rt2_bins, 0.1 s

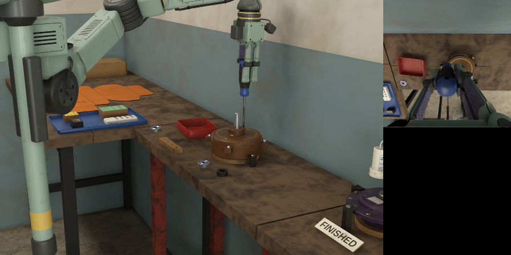R 735 -196 1018, -2 2 -100, -36 -93 -1, 31. Base. Camera -400 -1068 1282, 69 66 -28, 69 -72 0

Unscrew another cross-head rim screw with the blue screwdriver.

0 128 129 128 128 128 172 209 128 128 128
